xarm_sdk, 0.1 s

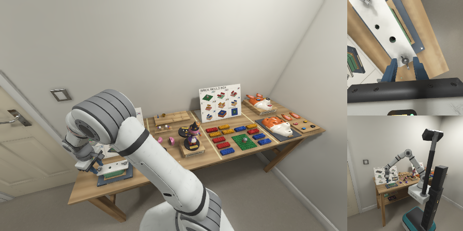R 442 387 96, 0 0 -100, -85 52 0, 34. Base. Camera 3 119 715, 72 -29 -63, -37 -93 0
arm.set_servo_cartesian([442.1, 387.0, 96.2, 179.9, -0.3, -121.6])
arm.set_gripper_position(262)
base.move(0.0, 0.0, 0.0)

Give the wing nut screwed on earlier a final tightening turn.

arm.set_servo_cartesian([442.2, 387.0, 88.0, 179.9, -0.1, -121.9])
